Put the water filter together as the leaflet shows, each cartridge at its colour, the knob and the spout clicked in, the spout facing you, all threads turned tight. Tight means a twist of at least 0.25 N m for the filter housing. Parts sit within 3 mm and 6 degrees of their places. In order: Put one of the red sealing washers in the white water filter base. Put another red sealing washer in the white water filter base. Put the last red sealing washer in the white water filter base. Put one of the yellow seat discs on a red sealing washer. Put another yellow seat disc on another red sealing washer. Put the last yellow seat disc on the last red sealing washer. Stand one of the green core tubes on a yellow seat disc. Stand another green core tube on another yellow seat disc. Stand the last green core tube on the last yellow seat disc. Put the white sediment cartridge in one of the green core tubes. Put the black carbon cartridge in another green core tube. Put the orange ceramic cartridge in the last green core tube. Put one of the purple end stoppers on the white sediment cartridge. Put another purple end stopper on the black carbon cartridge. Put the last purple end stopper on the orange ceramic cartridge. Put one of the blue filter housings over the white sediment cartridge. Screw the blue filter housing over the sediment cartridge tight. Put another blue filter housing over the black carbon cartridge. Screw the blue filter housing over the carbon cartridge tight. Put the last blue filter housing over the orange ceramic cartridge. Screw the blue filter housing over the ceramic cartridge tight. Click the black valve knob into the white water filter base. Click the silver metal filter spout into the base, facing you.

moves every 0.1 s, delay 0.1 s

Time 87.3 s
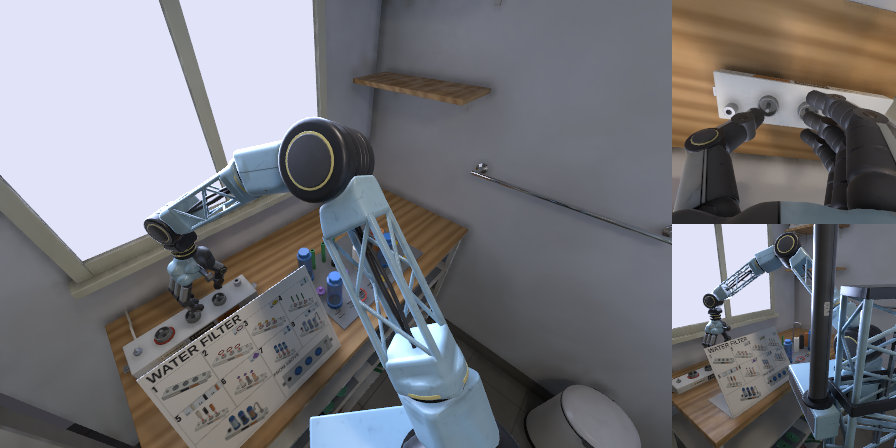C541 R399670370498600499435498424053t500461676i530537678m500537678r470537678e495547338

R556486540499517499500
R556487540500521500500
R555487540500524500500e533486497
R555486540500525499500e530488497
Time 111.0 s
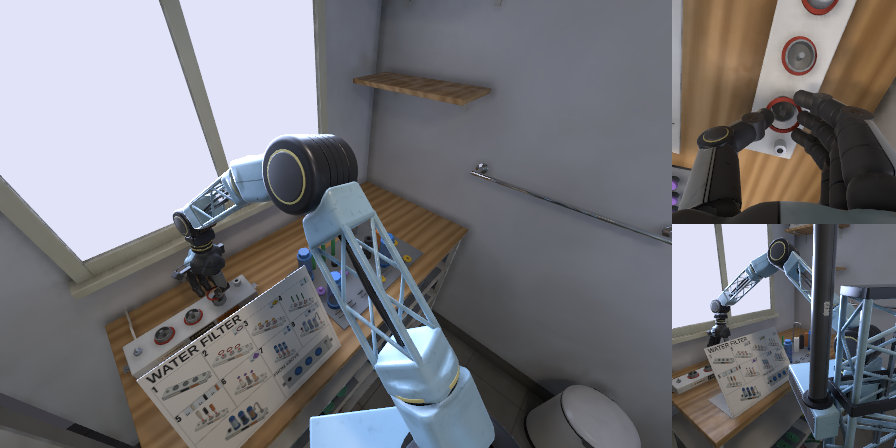C541 R396681378491599489415498552031t500474676i530521677m500528679r470523677e488552338

hold
R501505500501500500500
R501511499
R501512499501500500500
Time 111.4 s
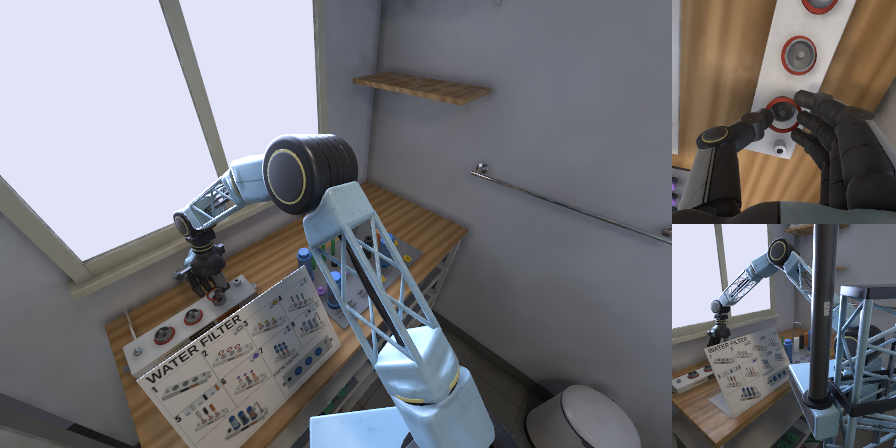C541 R396682378491599489415497552031t500474675i530521677m500528679r470522678e487552338

R501508500501500500500
R501506500
R500506499
R500506500
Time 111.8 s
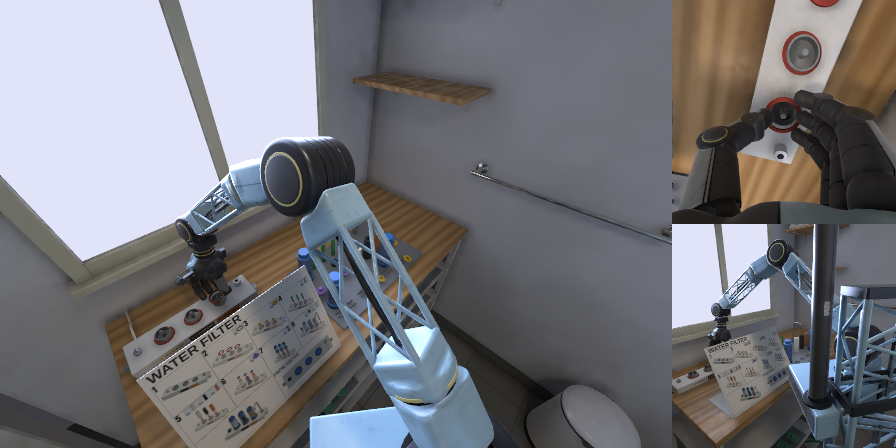C541 R396686378491599490415497552031t500474675i530521677m500528679r470522678e486553339

R500505500
hold
hold
hold
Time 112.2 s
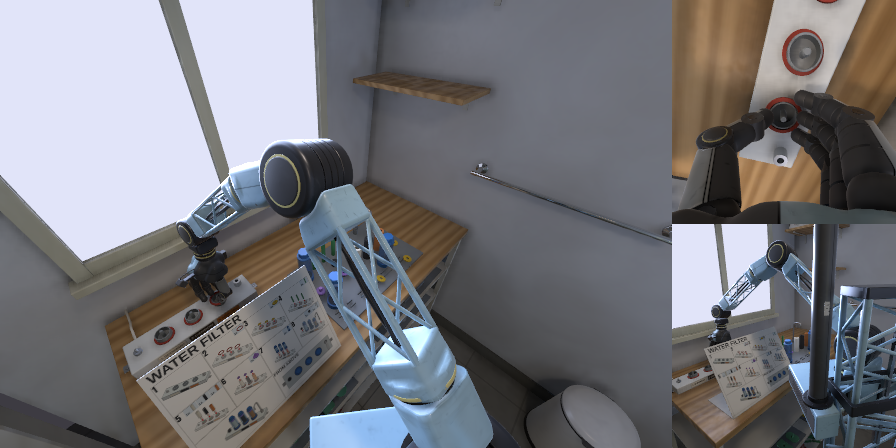C541 R396688378491599490415497552031t500474675i530521677m500528679r470522678e486554339

Rr500499499
Rt500501500i500504501m500497499r500503500
Rt500493500i500511501m500504499r500510500
Rt500488501i500515501m500508499r500514501
Rt500487500m500509499r500512500
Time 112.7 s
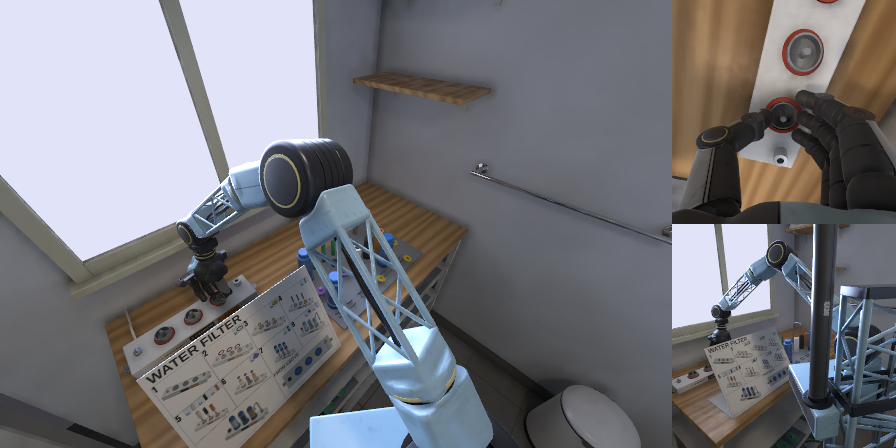C541 R396688378491599490415497552031t500473675i530525678m500528679r470525678e486554339

Rt500491500
Rm500503500
hold
R500499500
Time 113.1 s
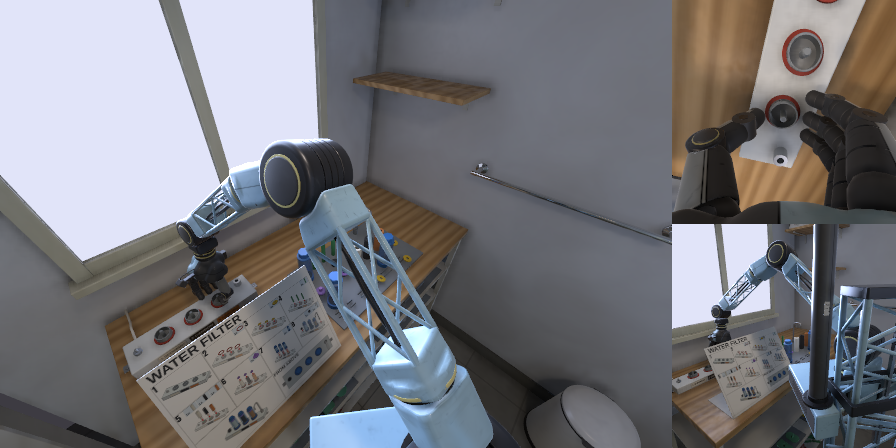C541 R396688378491599490415497552052t500461676i530537678m500537678r470537678e486554339

R500495500
R500489500
R500480500
R501475500
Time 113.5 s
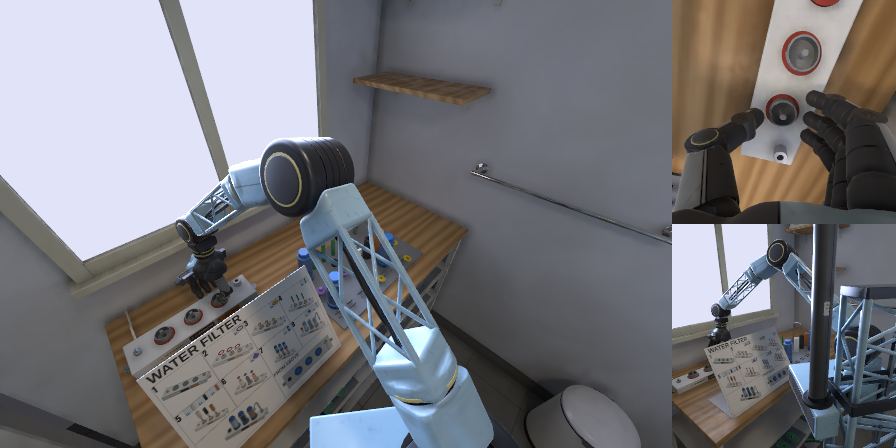C541 R396685378491599490415497552053t500461676i530537678m500537678r470537678e486553339

R501477500
R501484500
R500492500
hold
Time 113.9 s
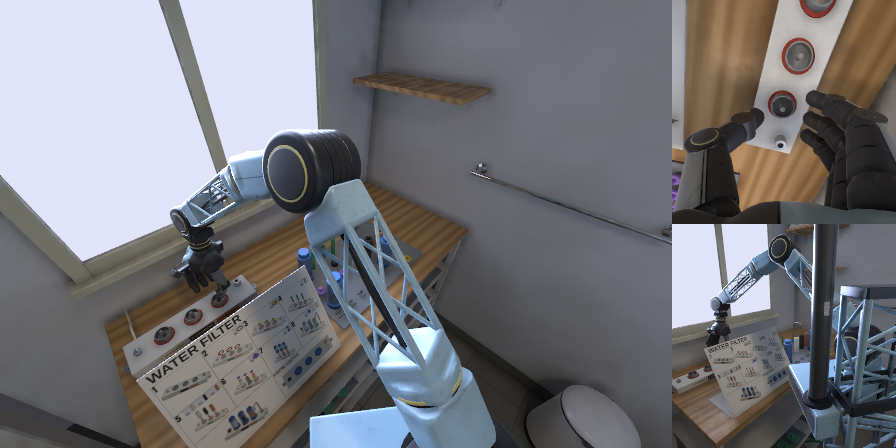C541 R396677378491599491415497552053t500461676i530537678m500537678r470537678e489549336

hold
hold
R506496501t500501500i500498500m500498500r500499500
R513490503t500505500i500495500m500495500r500495500
R524480507501501500500t500508500i500491500m500492500r500492500
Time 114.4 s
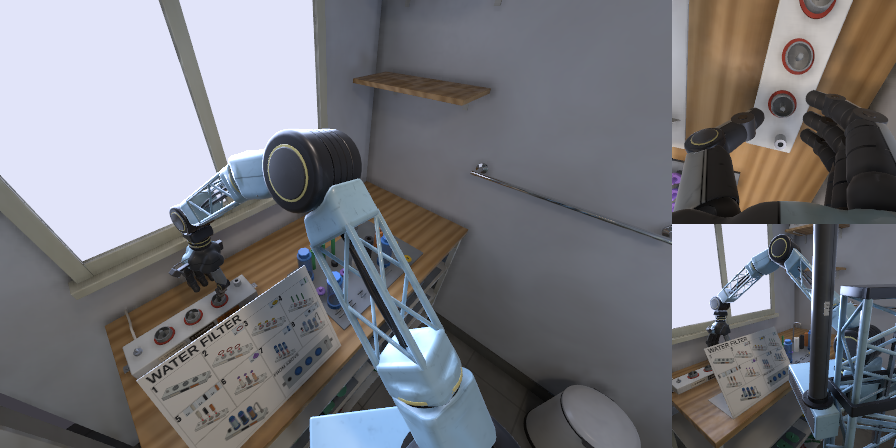C541 R398676378491599490415497552052t500461676i530536678m500536678r470536678e491547335

R534474509501502499500t500510500i500495500m500495500r500490500
R545468512t500504500i500495500m500495500r500496500
R552466514500502499500t500504500i500496500m500495500r500496500
R556468517500502499500t500501500i500498500m500499500r500500501
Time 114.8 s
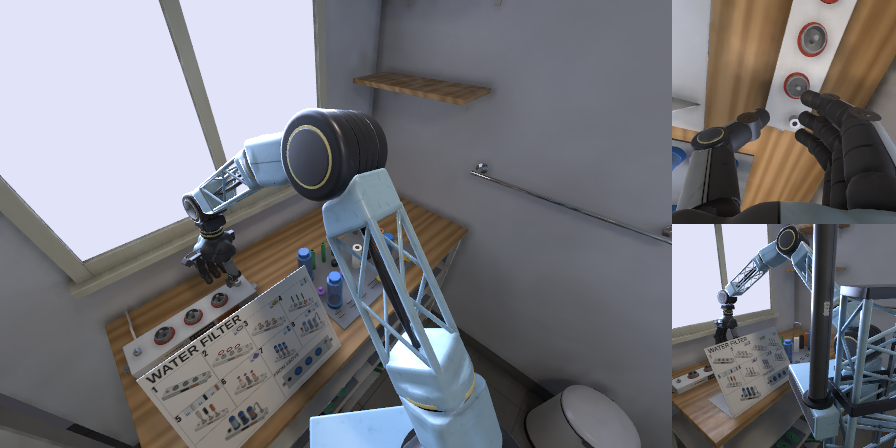C541 R412665382491599492416497554037t500469676i530529678m500529678r470528678e503537331

R558472517501502499500t500505499i500497500m500498500r500498500
R560478519t500502500i500499500m500499500r500499500
R561482520500502499500i500498500
R562488522500502498500t500505499i500497499m500496499r500497499
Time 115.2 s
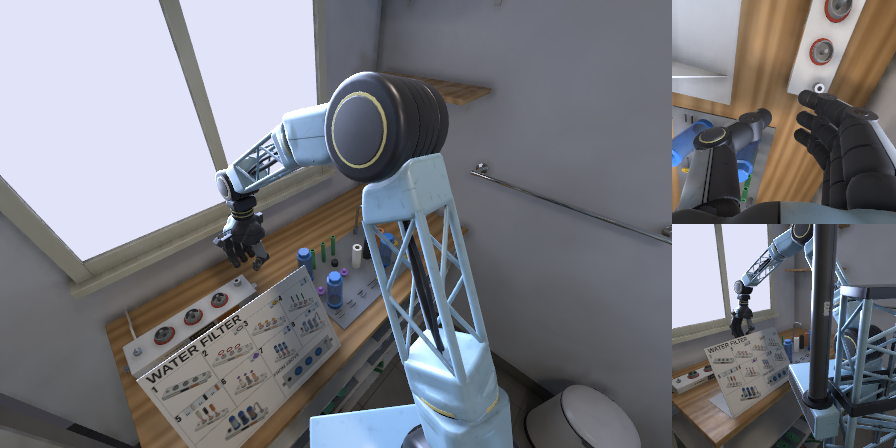C540 R436654389491599494417496556032t500472675i530526678m500527678r470527678e518528325

R562493523501502498500t500500501i500499500m500499500r500499500
R563497524501502498500i500501500
R563498526501502499500t500498501
R562500527501502499500
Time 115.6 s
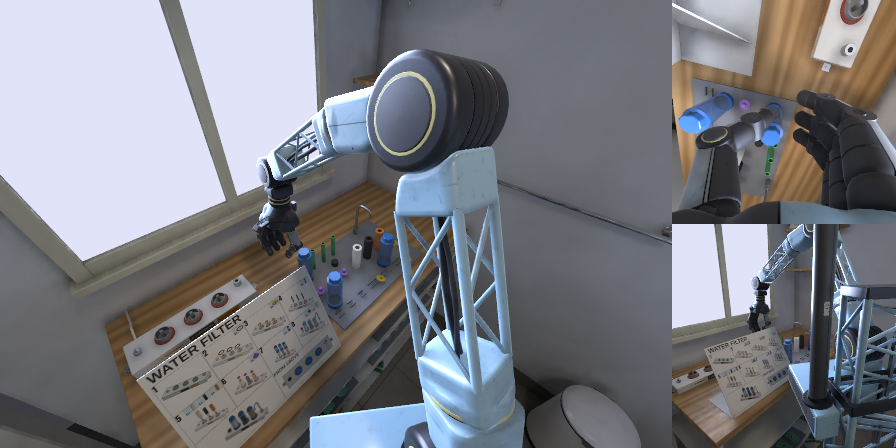C541 R459651397493600495419497558029t500473676i530525678m500525678r470526678e526525322

R561499527501502499500
R561500528501503498500
R561500529
R560501530501502498500
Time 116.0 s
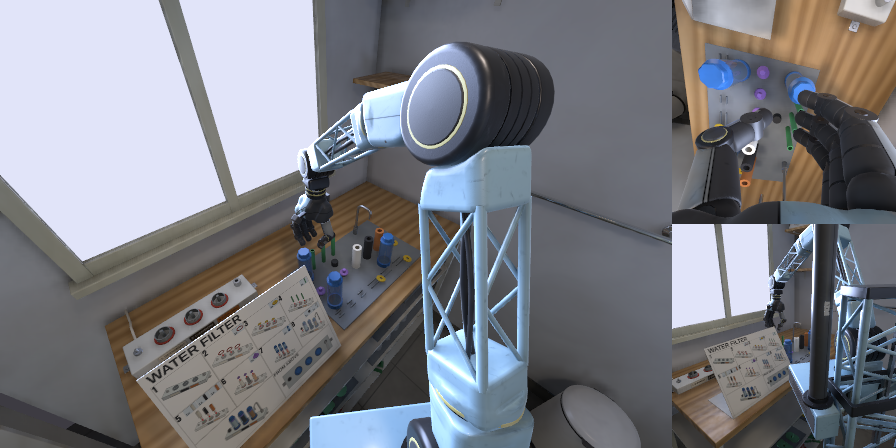C541 R484651408493600496420497561030t500472676i530526678m500525678r470526678e535524322

R560500531501502498500e522505510
R560500532501502499500
R559501533501502499500
R558502534502503499500
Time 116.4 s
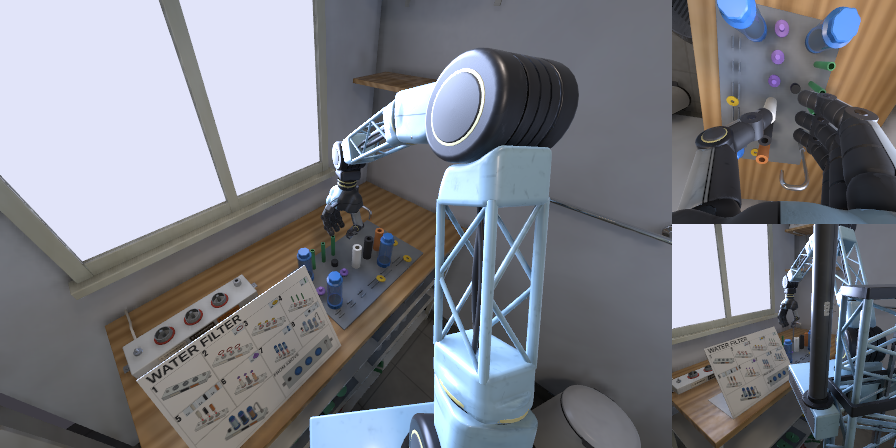C541 R512651421495600498422497563030t500472676i530526678m500525678r470526678e546527328

R556503534502502498500
R557506535501502498500
R557509536501502499500
R555512536501502499500
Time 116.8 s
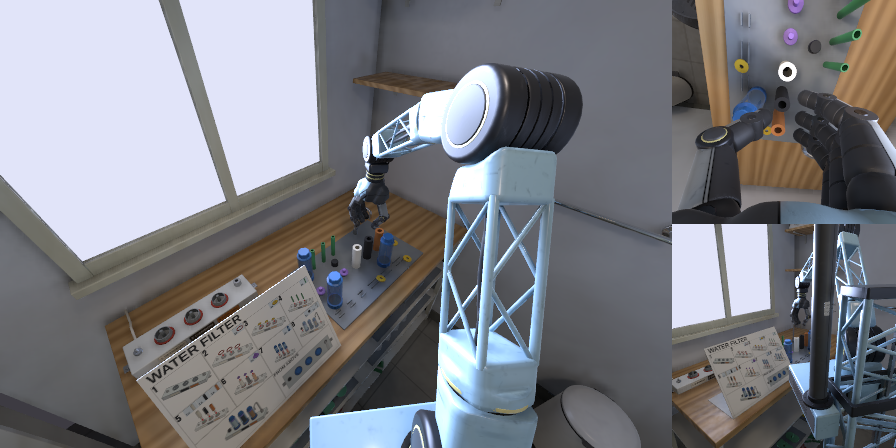C541 R532653433496600499424498565030t500472676i530526678m500525678r470526678e552531333

R553514536502502499500
R549518535502502498500
R543523532
R533529524501502499500
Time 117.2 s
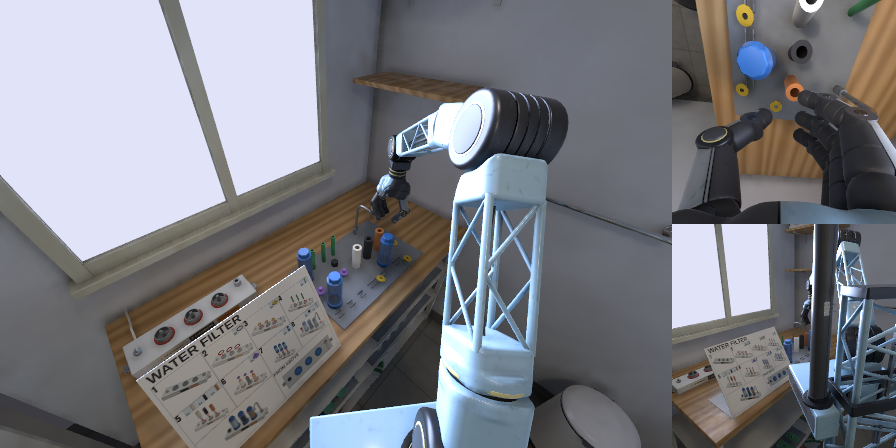C541 R556659449498600500426498567030t500472676i530526678m500525678r470526678e562543346

R523535517
R512541508
R504544503
R499542500
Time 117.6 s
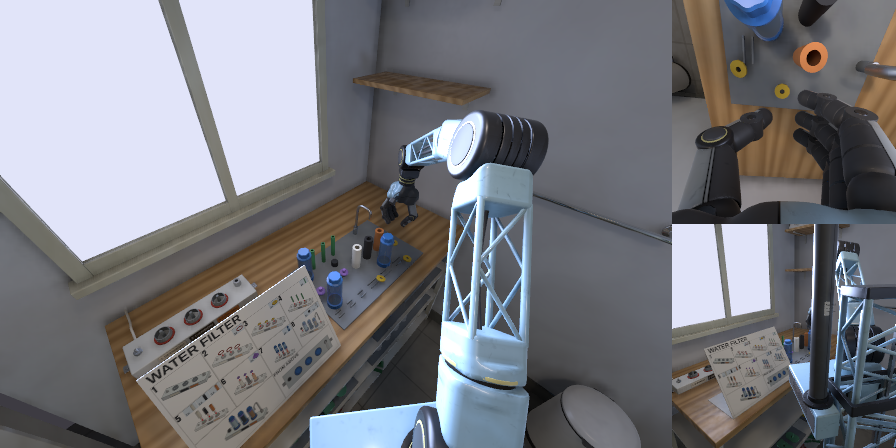C541 R565674455498600500427498568030t500472676i530526678m500525678r470526678e565552354

R498536500
R499526500
R500517499
hold
